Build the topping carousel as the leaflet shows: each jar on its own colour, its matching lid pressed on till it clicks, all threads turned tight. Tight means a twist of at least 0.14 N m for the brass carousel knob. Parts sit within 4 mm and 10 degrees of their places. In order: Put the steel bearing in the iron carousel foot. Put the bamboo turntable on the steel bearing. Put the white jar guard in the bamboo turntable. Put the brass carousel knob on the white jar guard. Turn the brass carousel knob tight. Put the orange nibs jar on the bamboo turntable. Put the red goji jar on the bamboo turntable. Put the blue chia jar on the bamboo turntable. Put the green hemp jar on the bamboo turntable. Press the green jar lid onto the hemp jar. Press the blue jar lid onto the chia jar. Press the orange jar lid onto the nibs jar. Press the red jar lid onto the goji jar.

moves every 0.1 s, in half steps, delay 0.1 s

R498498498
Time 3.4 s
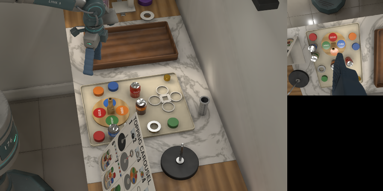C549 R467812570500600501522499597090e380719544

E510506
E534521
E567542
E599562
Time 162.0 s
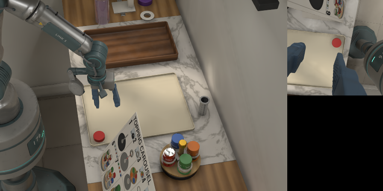C549 R469839534500600500400500492058e397715539

R471570505500490500500
R475568505500492500500
R483568504500492500500
R488568502
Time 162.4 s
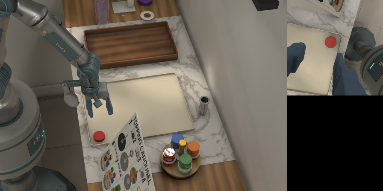C549 R464853535500600500401500485058e403717539

R489566502500498500500
R494564501
R496562501500498498500
R496558499
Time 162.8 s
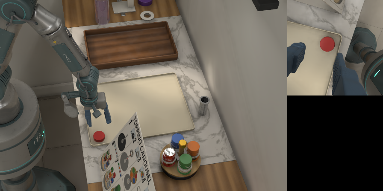C549 R462869535499600500402499482058e416722538

R496544499
R498528500
R498514502
hold
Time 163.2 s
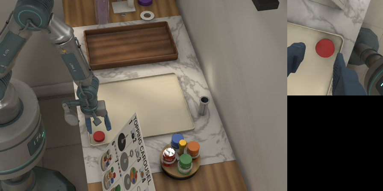C549 R462880535500600500402500482058e426727537

hold
hold
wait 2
R500498498
hold
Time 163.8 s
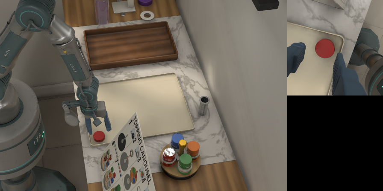C549 R462880535500600500402500482058e426727537

hold
hold
R499498504500510500495
R500500508500522500500
R502502511500534500500
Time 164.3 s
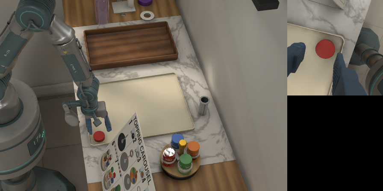C549 R462880535500600500401500487053e427728538

R505504513500544500500
R504504514500550500500
R503504516500550500500
R502502514502542500500
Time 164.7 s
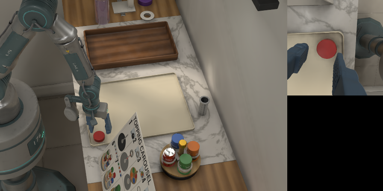C549 R463881538500600500401500516053e428728539

R502502510502534500500
R500500506500526500500
R500500504500516500500
R499500503500508500500
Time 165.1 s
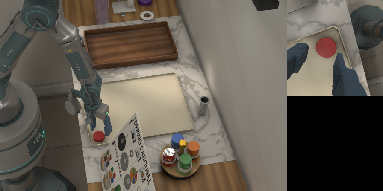C549 R464882540500600500410500543053e430729540

hold
hold
hold
R497514499499498498500
